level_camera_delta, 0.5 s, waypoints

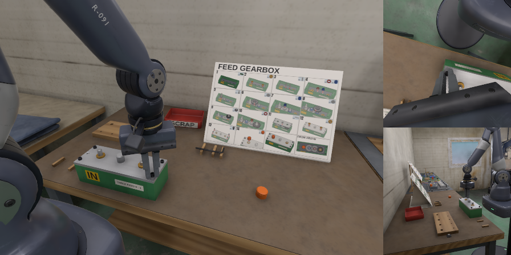R -86 313 351, 1 100 1, -96 1 -27, 9. Base. Camera 394, 1 48 88, 100 -2 0

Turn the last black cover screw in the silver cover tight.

R499500499500627501491 B500500500
